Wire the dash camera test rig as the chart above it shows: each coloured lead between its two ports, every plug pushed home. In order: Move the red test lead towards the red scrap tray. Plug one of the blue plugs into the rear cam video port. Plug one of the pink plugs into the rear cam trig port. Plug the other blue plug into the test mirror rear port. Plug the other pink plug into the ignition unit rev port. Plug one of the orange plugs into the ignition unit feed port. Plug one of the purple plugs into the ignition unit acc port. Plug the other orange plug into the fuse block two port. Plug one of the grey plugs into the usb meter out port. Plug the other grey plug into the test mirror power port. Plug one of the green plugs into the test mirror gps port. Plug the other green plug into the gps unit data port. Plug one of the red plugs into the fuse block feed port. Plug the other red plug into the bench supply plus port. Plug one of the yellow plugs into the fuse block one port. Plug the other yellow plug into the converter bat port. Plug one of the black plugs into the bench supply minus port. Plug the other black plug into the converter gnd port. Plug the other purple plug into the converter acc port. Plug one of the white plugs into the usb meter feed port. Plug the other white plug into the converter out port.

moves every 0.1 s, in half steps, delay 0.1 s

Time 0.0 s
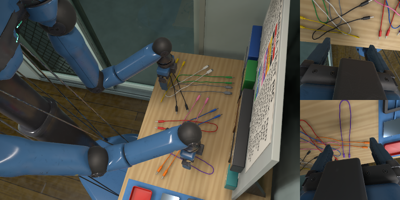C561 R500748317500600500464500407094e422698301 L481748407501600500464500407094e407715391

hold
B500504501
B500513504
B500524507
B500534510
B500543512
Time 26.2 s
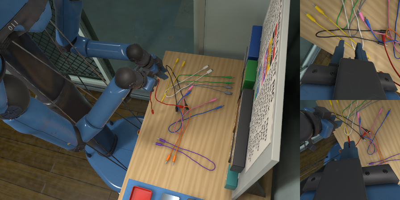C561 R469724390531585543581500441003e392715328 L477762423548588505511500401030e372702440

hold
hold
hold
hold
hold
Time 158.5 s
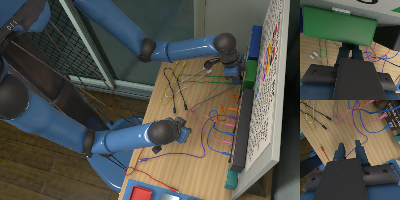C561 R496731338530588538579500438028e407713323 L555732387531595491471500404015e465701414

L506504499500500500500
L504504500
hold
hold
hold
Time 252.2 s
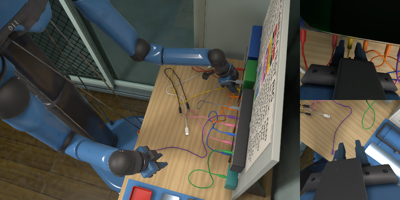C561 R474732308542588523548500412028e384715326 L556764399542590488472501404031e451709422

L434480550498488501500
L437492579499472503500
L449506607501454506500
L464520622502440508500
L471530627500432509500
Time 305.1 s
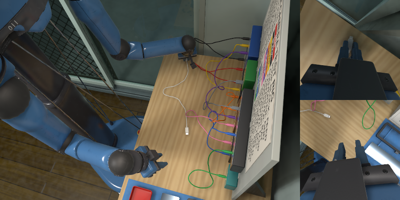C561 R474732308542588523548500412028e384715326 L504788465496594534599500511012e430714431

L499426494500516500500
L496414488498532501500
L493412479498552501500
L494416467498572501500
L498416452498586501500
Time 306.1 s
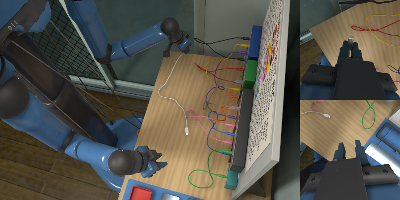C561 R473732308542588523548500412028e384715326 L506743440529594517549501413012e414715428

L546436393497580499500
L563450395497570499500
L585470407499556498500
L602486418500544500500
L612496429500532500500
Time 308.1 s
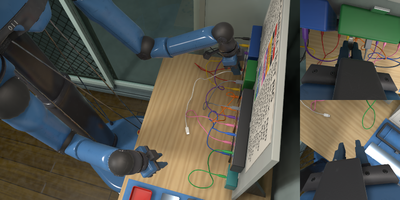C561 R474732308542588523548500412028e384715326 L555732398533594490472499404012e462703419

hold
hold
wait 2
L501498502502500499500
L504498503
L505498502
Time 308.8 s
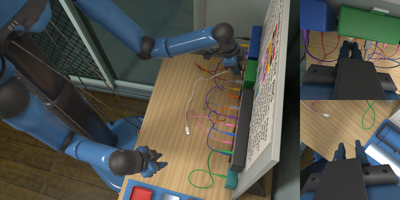C561 R474732308542588523548500412028e384715326 L556732398533594490472500404012e462703419

L508498498
L510498497
L512496496
L516496496
L520496494
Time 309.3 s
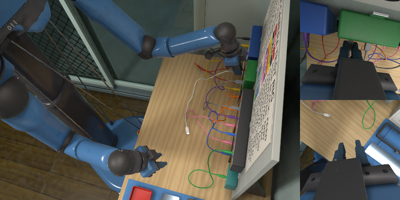C561 R473732309542588523548500413028e384715326 L557732398532594491472500404012e465701419

L522496495
L524496494499500494500
L526496493
L528496492
L504502500500500500500
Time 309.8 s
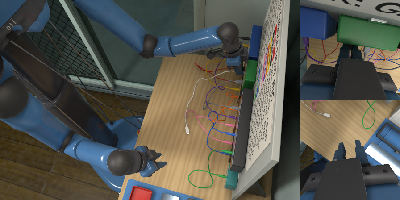C561 R472731309543587523548499413028e384715326 L558731397530595491471500404012e467700418

hold
L504504498
hold
hold
hold
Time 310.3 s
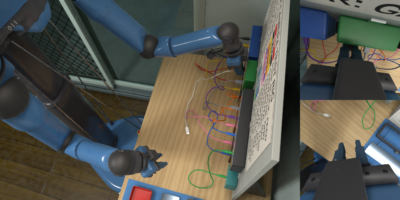C561 R473732308542588523548500412028e384715326 L558731397531595491471500404012e466701418

L502502499
hold
hold
hold
L502502499500500500516
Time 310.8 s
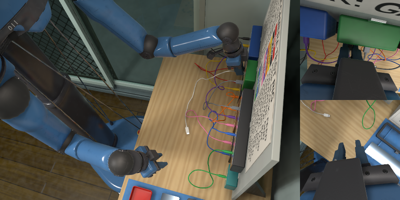C561 R473732308542588523548500412028e384715326 L558731397531595491471500404012e466701418

hold
hold
L502502499
hold
hold
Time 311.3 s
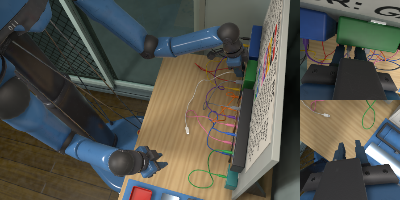C561 R474732308542588523548500412028e384715326 L559732397531595491471500404028e466701418

hold
hold
hold
L501500502
hold
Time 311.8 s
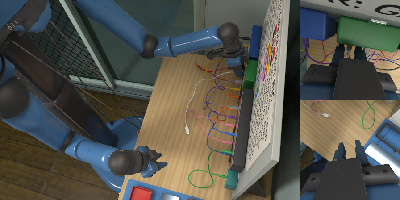C561 R474732308542588523548500412028e384715326 L559732397531595491471500404028e466701418

hold
L498500501
hold
hold
L498500501
L496500502
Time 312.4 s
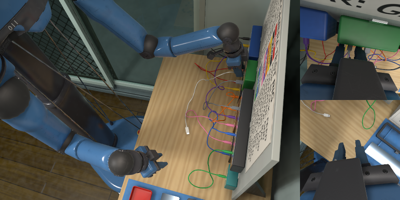C561 R473732308542588523548500412028e384715326 L558732398531595491471500404028e466701418

L494498501
L494498501
hold
hold
hold
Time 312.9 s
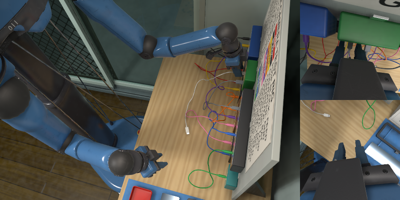C561 R474732308542588523548500412028e384715326 L557732398531595491471500404028e465701419

L500500500500500500472
hold
hold
L498498501
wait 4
L502498499
L506498499
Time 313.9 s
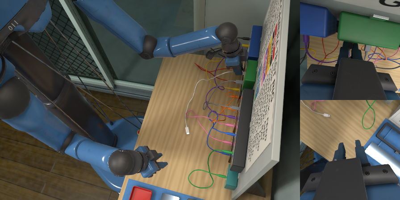C561 R474732308542588523548500412028e384715326 L557732398531595491471500404012e465701419

L510498497
L514498497
L520498494
L524498494
L527498495
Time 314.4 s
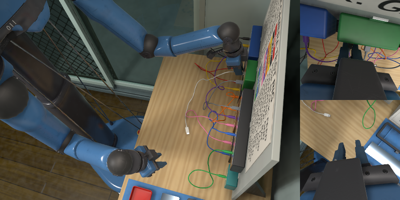C561 R473731309543587523548500413028e384715326 L557732398528596492471500404012e467700418

L530498493
L535498493
L504506500500500500500
hold
hold
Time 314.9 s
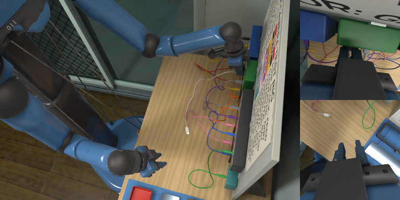C561 R474732308542588523548500412028e384715326 L559732397528596492471500404012e468700418

hold
hold
hold
L502500499501500502516
hold
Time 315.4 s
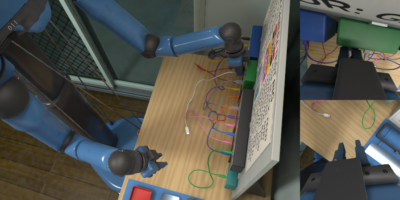C561 R473732308542588523548500412028e384715326 L559732397527596492471500404012e468699418

hold
hold
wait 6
L498500501
hold
hold
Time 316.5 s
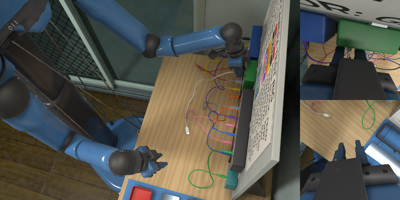C561 R474732308542588523548500412028e384715326 L559732397527596492471500404028e468699418

hold
L487482505500500500506
L472468508
L449468515
L427478520500502500500
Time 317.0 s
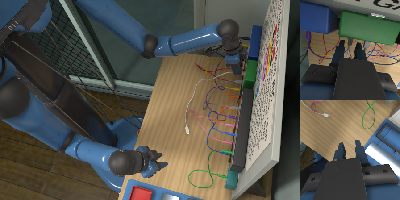C561 R474732308542588523548500412028e384715326 L553727399527596492471500404028e464702419

L411494515500508500500
L402512501500518500500
L405538473499532498500
L415558445499546498500
L422566432497552499500
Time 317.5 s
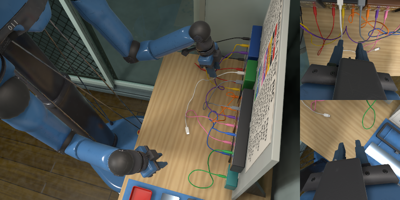C561 R473732309542588523548500412028e384715326 L528733395526595485450501414034e443711422

L422568432497554499500
L421566435497554499500
L423564434496554497500
L425568433496554497500
L432574434497552499500
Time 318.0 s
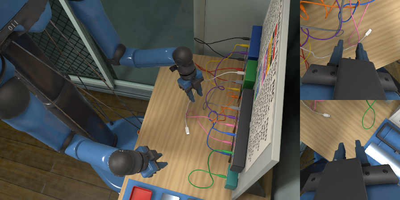C561 R473732308542588523548500412028e384715326 L507752377517594472414501450034e426715425

L447580433497550499500
L463586433497548499500
L480588447498536501500
L494582463498524501500
L501570477497514499500
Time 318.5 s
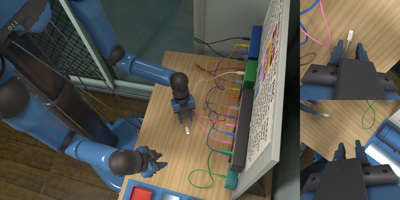C561 R474732308542588523548500412028e384715326 L498775361505594466401500486034e427714423

L503558489497506499500
L503544496
L503534501
L501526502
L500520500
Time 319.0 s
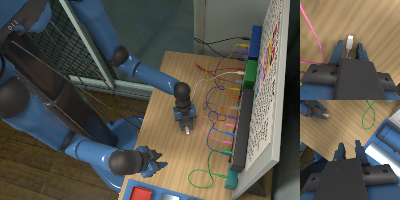C561 R473732308542588523548500412028e384715326 L498787360504594465401500488034e429714421

L502510499
hold
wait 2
L498500501500500500466
hold
hold
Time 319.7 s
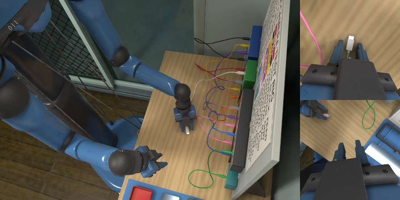C561 R473732308542588523548500412028e384715326 L498789360504594465401500488034e430714421

hold
hold
hold
hold
hold
L500476500
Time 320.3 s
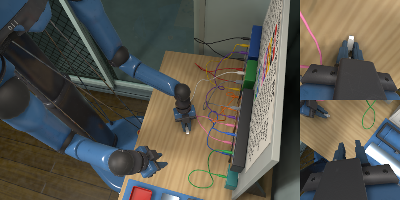C561 R474732308542588523548500412028e384715326 L498789360504594465401500488015e430714421

L500450500
L495428507503494501500
L489412514503488501500
L483408524501480502500
L482410534501472502500
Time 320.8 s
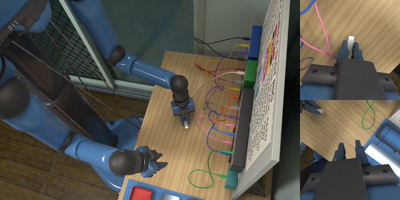C561 R474732308542588523548500412028e384715326 L496768363507594467402500479015e424715425

L484408547503466501500
L491406561503460501500
L505412576500454500500
L521418588498452501500
L533426595497450499500
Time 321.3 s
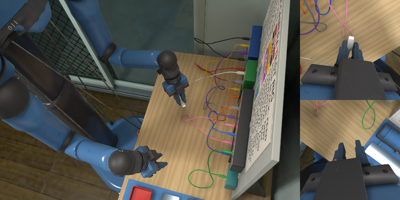C561 R473732308542588523548500413028e384715326 L496744381519594472417500444015e416715429

L542434600498450496500
L552440601498452496500
L560444599498452496500
L576458591499454498500
L593472580501460497500
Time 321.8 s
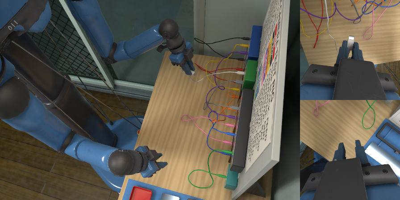C561 R473732308542588523548500412028e384715326 L511728407533592481450500413015e424715427

L609490563501468497500
L618506545501474497500
L621514525501482497500
L616516510501488497500
L600514498499492498500
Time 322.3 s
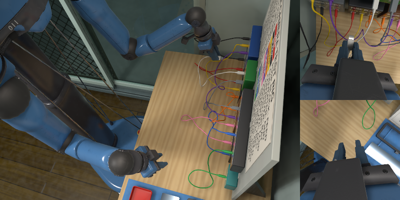C561 R474732308542588523548500412028e384715326 L542729418537592488470500405015e448710427

L583512491499494498500
L563508488
L547506487
L533504490
L521502493
